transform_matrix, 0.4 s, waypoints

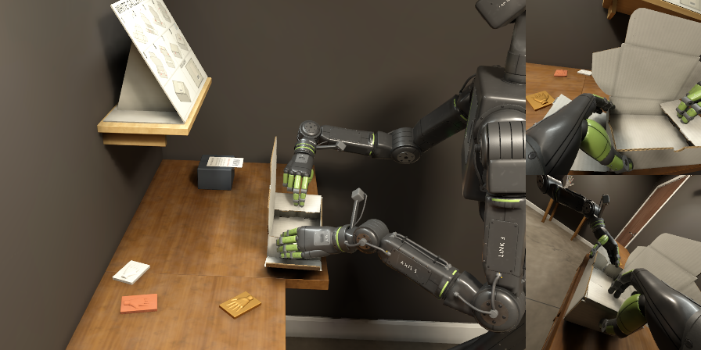R 505 -81 870, -2 37 -93, -6 93 37, 47, tips 15 11 125, 23 73 126, 6 72 125, -9 40 65, -21 39 58. L 452 105 856, 40 -65 -65, -90 -42 -13, 96, tips 16 11 122, 24 -99 126, 4 -106 125, -12 -107 122, -28 -105 102. Base. Camera 205 1295 1593, 26 -87 -42, -95 -30 3
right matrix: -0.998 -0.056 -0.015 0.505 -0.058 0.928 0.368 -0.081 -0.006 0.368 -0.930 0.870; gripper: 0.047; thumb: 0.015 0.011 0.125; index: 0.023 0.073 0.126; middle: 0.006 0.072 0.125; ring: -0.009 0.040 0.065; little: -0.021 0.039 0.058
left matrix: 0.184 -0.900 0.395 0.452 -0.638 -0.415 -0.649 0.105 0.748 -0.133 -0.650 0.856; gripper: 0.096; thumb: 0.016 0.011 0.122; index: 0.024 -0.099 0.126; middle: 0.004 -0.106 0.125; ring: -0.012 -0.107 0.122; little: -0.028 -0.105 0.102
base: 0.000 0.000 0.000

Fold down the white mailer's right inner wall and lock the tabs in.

right matrix: -0.977 -0.108 0.185 0.505 -0.074 0.980 0.183 -0.085 -0.201 0.165 -0.965 0.864; gripper: 0.034; thumb: 0.015 0.019 0.124; index: 0.023 0.069 0.125; middle: 0.006 0.069 0.124; ring: -0.010 0.040 0.064
left matrix: 0.207 -0.906 0.370 0.450 -0.630 -0.413 -0.658 0.104 0.749 -0.097 -0.656 0.847; gripper: 0.083; thumb: 0.016 0.008 0.123; index: 0.006 -0.094 0.124; middle: 0.014 -0.096 0.126; ring: -0.012 -0.108 0.121; little: -0.029 -0.106 0.102
